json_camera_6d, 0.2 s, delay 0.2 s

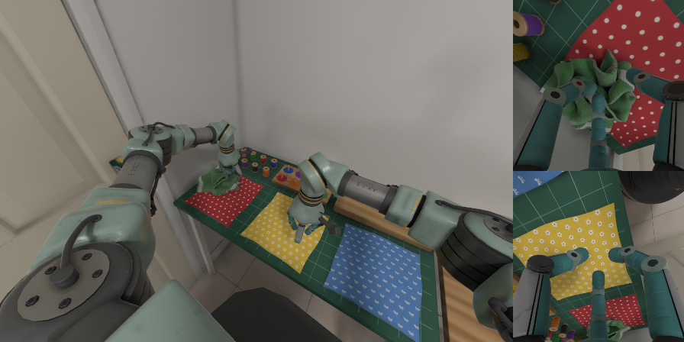R 135 187 593, -2 78 63, -99 5 -9, 30, tips 0 -23 147, 20 12 147, -20 11 147. L -112 3 893, 3 61 79, 67 57 -47, 31, tips 0 46 147, 10 -6 146, -10 -6 147. Base. Head 37 39. Camera 1440, 0 -77 -63
{"right": {"position": [0.135, 0.187, 0.593], "rotation": [0.102, 0.626, -0.773, -0.995, 0.050, -0.091], "gripper": 0.030, "thumb": [0.000, -0.023, 0.147], "index": [0.020, 0.012, 0.147], "middle": [-0.020, 0.011, 0.147]}, "left": {"position": [-0.112, 0.003, 0.893], "rotation": [0.740, -0.546, 0.393, 0.671, 0.572, -0.472], "gripper": 0.031, "thumb": [0.000, 0.046, 0.147], "index": [0.010, -0.006, 0.146], "middle": [-0.010, -0.006, 0.147]}, "base": [0.000, 0.000, 0.000], "head": [0.650, 0.682]}

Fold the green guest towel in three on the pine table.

{"right": {"position": [0.135, 0.187, 0.593], "rotation": [0.102, 0.626, -0.773, -0.995, 0.050, -0.091], "gripper": 0.030, "thumb": [0.000, -0.023, 0.147], "index": [0.020, 0.012, 0.147], "middle": [-0.020, 0.012, 0.147]}, "left": {"position": [-0.114, 0.008, 0.903], "rotation": [0.776, -0.523, 0.353, 0.627, 0.582, -0.517], "gripper": 0.030, "thumb": [0.000, 0.047, 0.147], "index": [0.010, -0.006, 0.146], "middle": [-0.011, -0.006, 0.147]}, "base": [0.000, 0.000, 0.000], "head": [0.649, 0.682]}
